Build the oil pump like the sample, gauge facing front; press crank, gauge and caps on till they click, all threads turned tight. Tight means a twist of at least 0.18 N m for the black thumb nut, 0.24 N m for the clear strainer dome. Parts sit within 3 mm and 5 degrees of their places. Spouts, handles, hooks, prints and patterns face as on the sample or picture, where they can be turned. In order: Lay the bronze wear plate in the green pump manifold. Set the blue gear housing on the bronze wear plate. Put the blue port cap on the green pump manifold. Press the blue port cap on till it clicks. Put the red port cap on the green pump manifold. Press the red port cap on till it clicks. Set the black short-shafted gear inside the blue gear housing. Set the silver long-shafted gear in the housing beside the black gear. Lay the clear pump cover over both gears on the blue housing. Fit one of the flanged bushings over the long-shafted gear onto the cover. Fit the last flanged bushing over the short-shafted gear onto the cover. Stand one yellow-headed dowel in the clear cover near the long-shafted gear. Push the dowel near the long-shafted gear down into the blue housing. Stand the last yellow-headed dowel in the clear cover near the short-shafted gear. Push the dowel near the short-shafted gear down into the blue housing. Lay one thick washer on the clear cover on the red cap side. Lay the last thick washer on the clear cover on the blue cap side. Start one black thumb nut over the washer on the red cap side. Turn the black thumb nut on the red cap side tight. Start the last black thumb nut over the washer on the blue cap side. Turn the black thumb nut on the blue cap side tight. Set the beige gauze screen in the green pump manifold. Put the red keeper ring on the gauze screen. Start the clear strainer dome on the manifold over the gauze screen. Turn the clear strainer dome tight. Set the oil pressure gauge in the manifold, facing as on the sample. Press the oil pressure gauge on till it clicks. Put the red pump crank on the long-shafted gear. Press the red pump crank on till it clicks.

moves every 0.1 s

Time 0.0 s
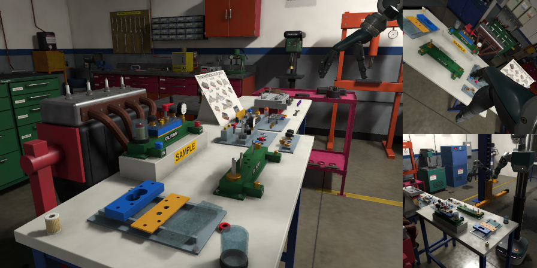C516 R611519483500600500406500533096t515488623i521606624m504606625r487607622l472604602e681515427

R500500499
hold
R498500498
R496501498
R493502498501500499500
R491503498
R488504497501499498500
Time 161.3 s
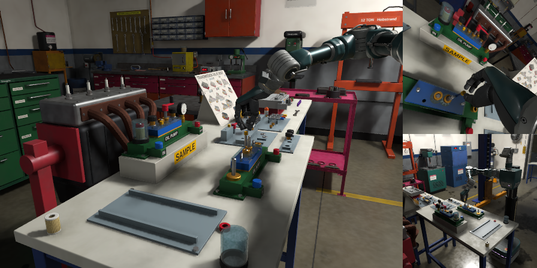C516 R538560484500600500417500556007t515537625i524558625m506558625r491540566l479539559e634495501

Rt500505500i500495500m500495500
R500500499t500505500i500495500m500495500
R500505499t500504498i499498499m500498499
R500509498t501508497i499497498m500497498r500500498l500500499
R501512498t501512496i498495498m500495497r500500497l500500497
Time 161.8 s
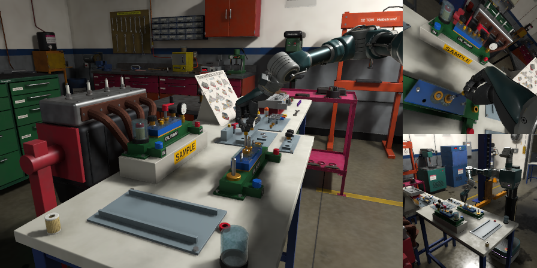C516 R538562484499600500417500556000t515543624i524553625m506552625r491540566l479539559e633495501

R501515499t501509498i499496499m500496499l501500497
R501518499t501510497i499494499m500495498r500500497
R502520499i499494498r499500497l501501498
R502519499l500500498
R502519499m499494497r500500497l500500498
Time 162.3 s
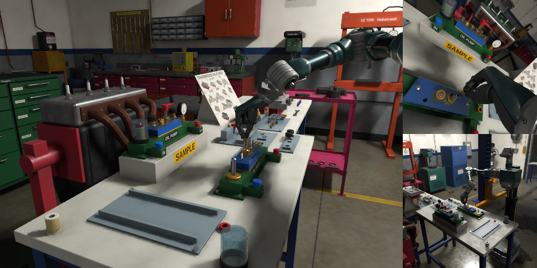C516 R538568484499600500417499556000t515545624i524552625m507552625r490540561l479540555e632498501

R501517499t501510496l500500498e496502500
R501515498r500501497l500501498
R501512499l500501498
R501510499r500501498
Rr500501498l500501499
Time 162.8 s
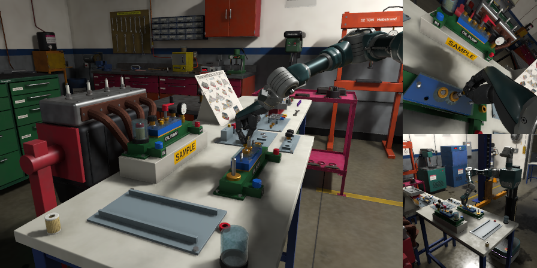C516 R538572484499600500417499556000t514545624i524552625m506548624r490541557l479540552e631498501

Rl500501499
R500504499
R500501499r499501499l500501499
R500499499
hold
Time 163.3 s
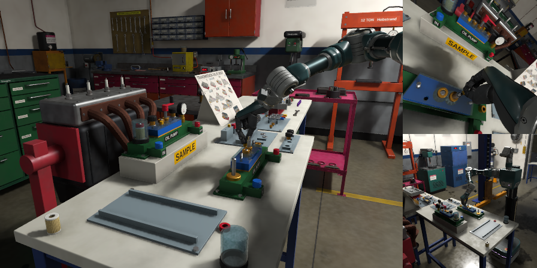C516 R538572484500600500417500556000t515545624i524552625m506549624r490543555l478542551e631498501

Rr500501500
hold
R500499499
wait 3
R500498498t501508497i499497498m500499499r500500501l500500501
R500496499t500498499i500503500m500506501r500500503l501498504
R500489500t500488501i500511501m501513502r500499505l501498506
R500484505501502500500t499484501i500512501m501515502r500498505l501498507
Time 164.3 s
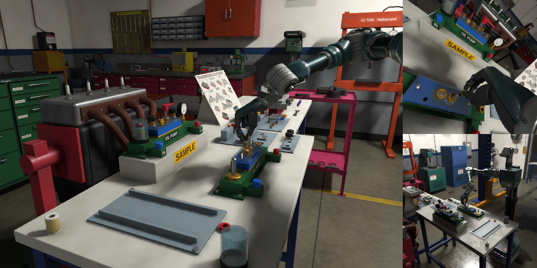C516 R537569484500600500417500556004t516539624i524558626m506557625r490542560l479540555e632497501

R499486522501504501500t499486501r500499504
R497492540501506501500m500505500l500499503
R496496552500506501500r500500502
R496498555501506500500r500500502
R496499555501507500500r500500502e501499500
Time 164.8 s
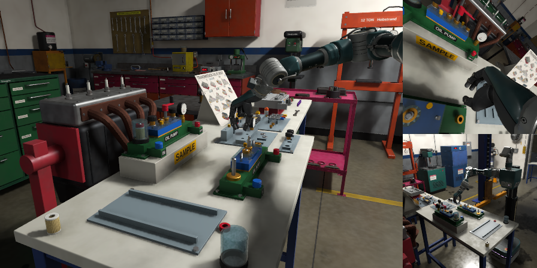C516 R536566508499600501424499565021t515529624i524565626m506565625r490542564l479539559e635497502

R496498554501507501500e496498500
R496498554501506501500r500499501e492499500
R496498554501506501500r500499501e489501500
R496499554501506501500e485502500
R496498554502507501500r500499501e482501499
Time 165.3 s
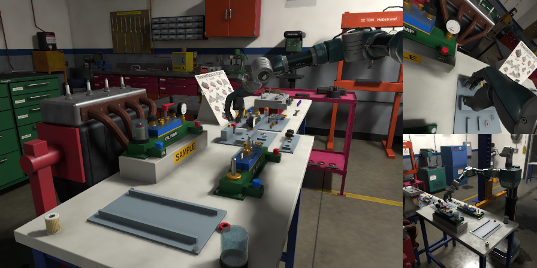C516 R533566534498600502431498572021t515529624i524565626m506565625r490541565l479539559e631496501

R496498554502507501500
R496498553502506501500
R497499548501506501500
R497501540501505501500
R498505527501504501500
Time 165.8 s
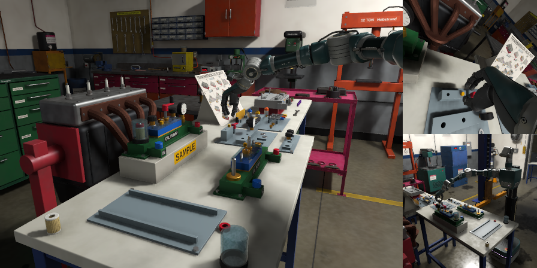C516 R531566562497600503440496580021t515529624i524565626m506565625r490540566l479539559e618499500

R499508514501503501500
R500507504
R501504500501501500500
R501501498
hold
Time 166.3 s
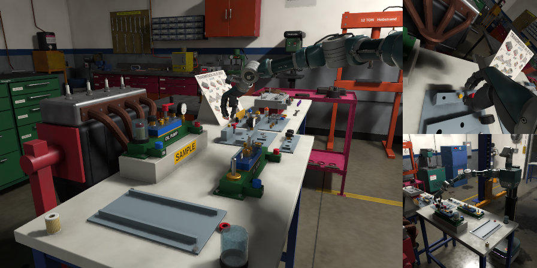C516 R530569565497600504442495581021t515529624i524565626m506565625r490540566l479539559e615501499

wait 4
R502499497
hold
hold
hold
R501505498
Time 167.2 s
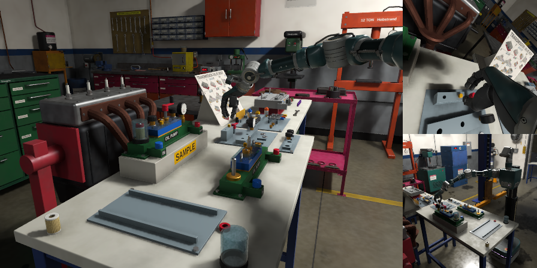C516 R531569565497600504442495581021t515529624i524565626m506565625r490540566l479539559e615501499

R501511497
R502517497
R502518498
R502517498
R501512498
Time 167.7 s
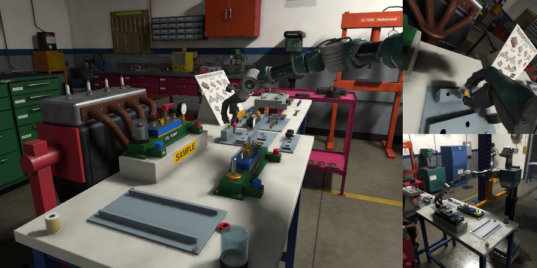C516 R531577565497600504442495581021t515529624i524565626m506565625r490540566l479539559e613505499

R501506497
R501502497
hold
R501500498
hold
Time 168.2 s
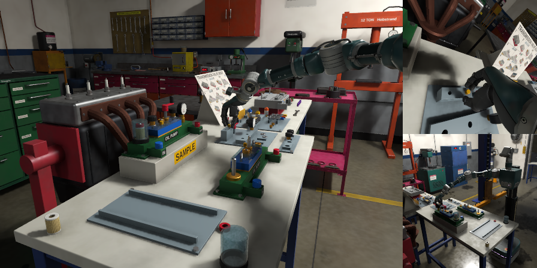C516 R531579565497600504442495581021t515529624i524565626m506565625r490540566l479539559e613506499

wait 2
Rt500505500i499493499m500495500
hold
Ri500493500m500495500
Rt500504500i500499500m500495500
Rt500504500i500501500m500495500
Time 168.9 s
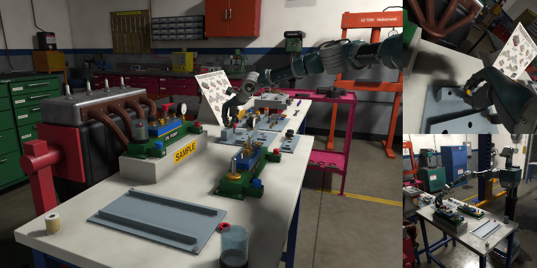C516 R531579565497600504442495581011t515533624i524559626m506559625r490540566l479539559e613506499

Rt501500500m500495500
Rt500503499i500496499m500499499
Rt501507498i499494499m500498499r500500498l500501498
R501495497r500500497l501500497
R501488498r500500497l501500497
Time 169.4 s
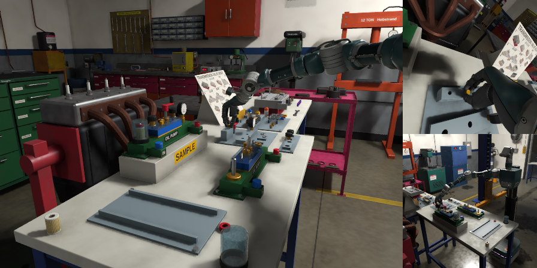C516 R531579565497600504441495581008t515534624i524557625m507557625r490540565l479539558e613506499

R500480498i500496499m499497498r500500497l501500498
R501475497t500503499i500497499r500500497l500501498
R501472498500501500500m500498499r500501498
R501470498
R501470489500502500500r500501499
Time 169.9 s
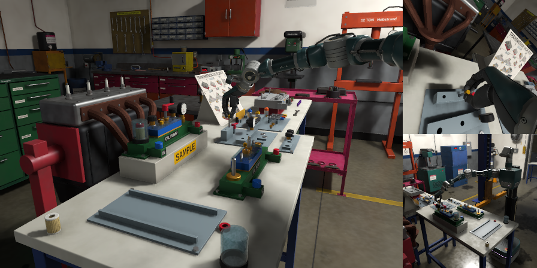C516 R531568565497600504442495581006t515535624i524556625m506556625r490540561l479540555e616501499

R502470472500503500500e517482503
R503474457500504500500e521481503
R504481448500505500500t500504499
R504488444500505499500t500505499i499497499r500501499l500500499
R503490442499504499500t501506498i499496499m500497499
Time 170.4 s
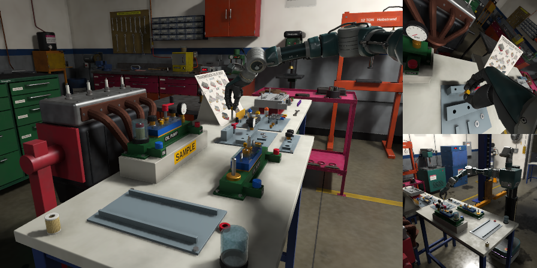C516 R533556544497600505448494585006t515535624i524556625m506556625r490541560l479540555e627493501

R503490442499504500500r500501498l500501499
R503490442499504500500l500501499
R504490443500504499500
R503489442500504499500e495492499
R503489442499504499500e490490498
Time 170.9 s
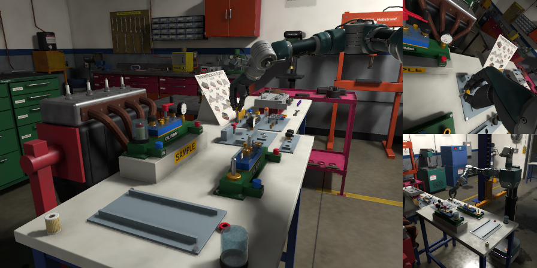C516 R534550515497600505455494589006t515536624i524556626m507556625r490542558l478541553e629490501

R503490442499504499500
R503490442499505499500
R503490442500505500500
R503491442500504500500
R503491442499504499500
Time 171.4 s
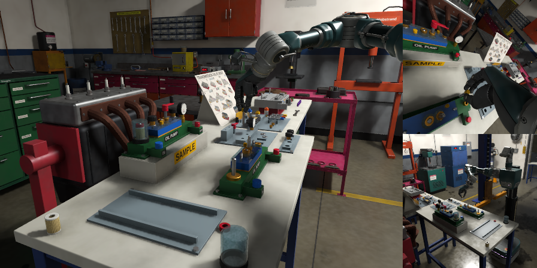C516 R536545486497600505462494592006t515536624i524556625m507556625r490542558l478541553e620486499

R503497442499505499500
R503506443499505499500e460494487
R503519452500505499500e461501487
R502529467500505499500e469508490
R502531482500504500500
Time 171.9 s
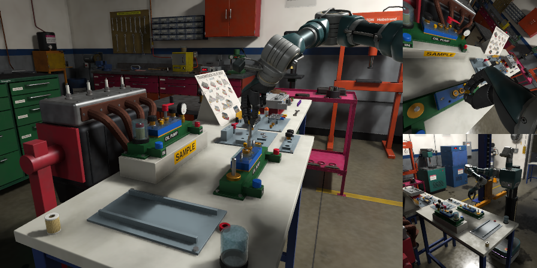C516 R537551461499600505470495595006t515536624i524556625m507556625r490542558l478541553e601485493

R501525492499503500500t500503499i499497499m499499499
R501516497r500500501l501499501
R501509498
Rm500499500
R500500498
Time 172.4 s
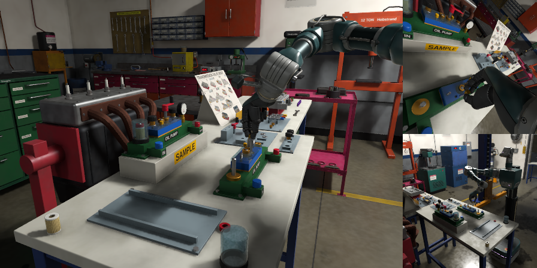C516 R538559460499600504473496596006t515535624i523556625m506556625r490542559l479540554e597489492

hold
hold
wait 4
R500500500
hold
hold
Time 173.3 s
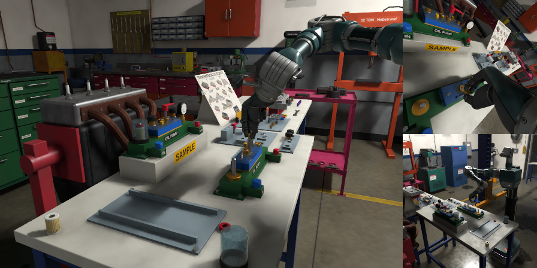C516 R537559460499600504473496596006t515535624i523556625m506556625r490542559l479540554e597489492

hold
R501503499499500501500
R500506500498500501500
R500507501498500501500
R500505500498500501500
R500504499
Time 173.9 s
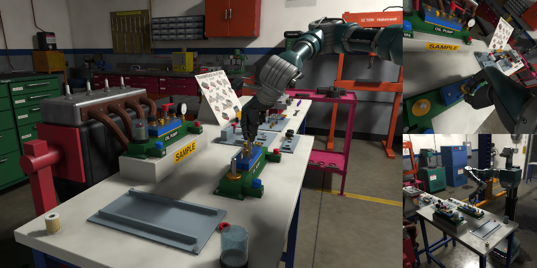C516 R537562461497600501473498596006t515535624i523556625m506556625r490542559l479540554e599490493

R500503499
R500502498
R501502498
R501502498
R501502499
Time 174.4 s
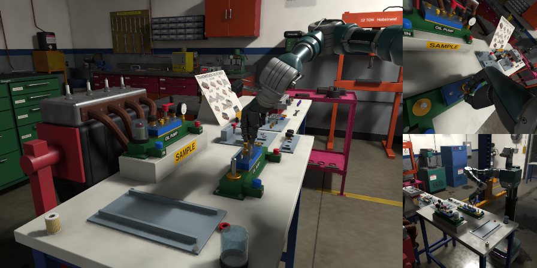C516 R537564460497600501473498596006t515535624i523556625m506556625r490542559l479540554e599491493

R500501499
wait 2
Ri500498499r500500501
R501499499t500501500i500499500r500500501
R501499498t500499500i500501500m500501500r500500499
Rt500498500i500501500m500502500r500500499
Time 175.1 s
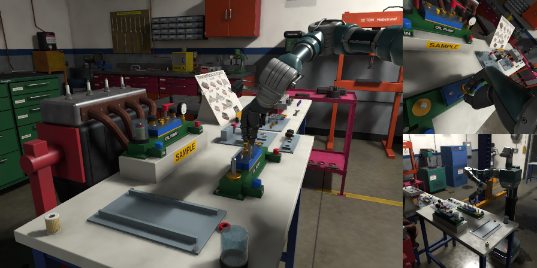C516 R537564460497600501473498596008t515534624i524557626m506556625r490542560l479540554e599491493

Rt500498500i500502500m500503500
R501498498t500497500i500503500m500503500
R501494498t500498500m500503500
R500491499t500499500i500504500m500503500r500500502l500500502
R501492500500500499500m500503500r499500503l500498503
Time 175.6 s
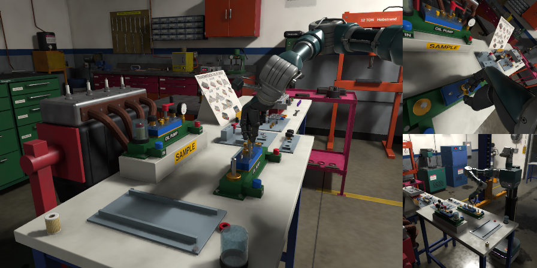C516 R537562460497600501473499596015t515531624i524561626m506561625r491542560l479540555e599490493

R502494500500500498500r499500503
R502496500500500498500l500499503
R502498500r500500502
Rr500500502
Rl500501501
Rr500499501
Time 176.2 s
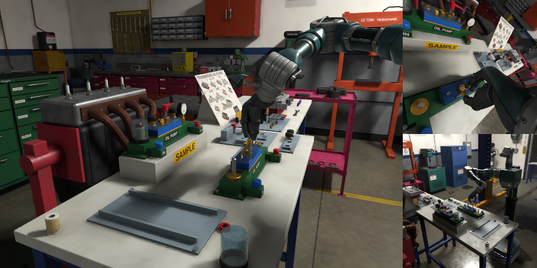C516 R538560461500600501473499596016t515531624i524562626m506562625r490541564l478539559e600489493

Rr500499501
Rt500502500i500496500m500498500r500499502l501500501
Rt500504500i500494500m500496500
Rm500496500
Rt500504500i500494499m500495500
Rt500503500i500494499m500495500
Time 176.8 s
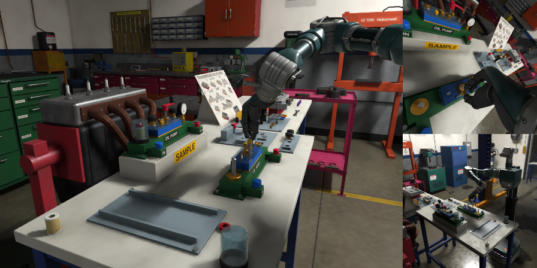C516 R538560461499600501473499596008t515535624i524557626m506559625r490540566l479539560e600489493

Rt500503500i500495500m500495500
Rt500504500m500495500
Rt500504500i500498500m500496500
R500500499t500504500
R500504499m501500500
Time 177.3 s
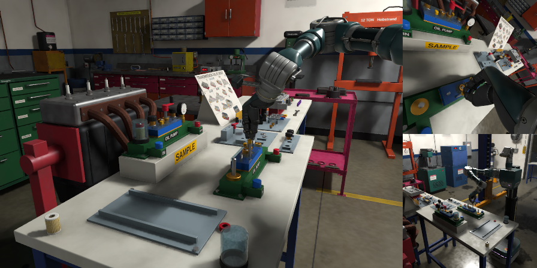C516 R538561461499600501473499596000t515540624i524551625m506551625r490540566l479539560e600489493

R501509498t500504499i499497499m500498499r500500499l500500499
R501513498t501508497i498495498m500495498r500500497l500500497
R501515499t501510496i498494498m499494497
R501517499r500500497l501500497
R501518499r500500497l501501497
